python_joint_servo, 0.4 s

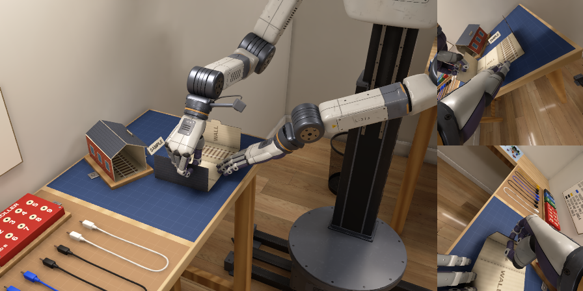R joints 17 22 -5 85 19 -64 6, 599 -332 896, -1 0 -100, 100 -5 -1, 0, tips 18 39 104, 19 54 105, 6 44 63, -9 40 58, -21 40 53. L joints 52 -6 -91 55 71 -35 -24, 469 -204 835, 1 -2 -100, -15 99 -2, 31, tips 56 -104 74, 27 -145 95, 5 -155 100, -18 -145 97, -40 -123 85. Torso joints 849. Base. Camera 1329 124 1533, -74 -39 -55, -46 89 -1
right.servo_j([0.295, 0.383, -0.087, 1.477, 0.335, -1.116, 0.103])
right.gripper.move(0.000)
right.move_thumb(0.018, 0.039, 0.104)
right.move_index(0.019, 0.054, 0.105)
right.move_middle(0.006, 0.044, 0.063)
right.move_ring(-0.009, 0.040, 0.058)
right.move_little(-0.021, 0.040, 0.053)
left.servo_j([0.903, -0.098, -1.597, 0.956, 1.240, -0.610, -0.421])
left.gripper.move(0.031)
left.move_thumb(0.056, -0.104, 0.074)
left.move_index(0.027, -0.145, 0.095)
left.move_middle(0.005, -0.155, 0.100)
left.move_ring(-0.018, -0.145, 0.097)
left.move_little(-0.040, -0.123, 0.085)
torso.move(0.849)
base.move(0.000, 0.000, 0.000)

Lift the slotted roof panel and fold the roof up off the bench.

right.servo_j([0.260, 0.384, -0.075, 1.501, 0.332, -1.063, 0.103])
right.move_thumb(0.019, 0.045, 0.102)
right.move_index(0.020, 0.047, 0.103)
right.move_ring(-0.010, 0.042, 0.056)
right.move_little(-0.021, 0.041, 0.051)
left.servo_j([0.909, -0.156, -1.620, 0.857, 1.248, -0.683, -0.421])
left.gripper.move(0.016)
left.move_thumb(0.056, -0.103, 0.075)
left.move_middle(0.003, -0.125, 0.124)
left.move_little(-0.040, -0.123, 0.086)
torso.move(0.848)
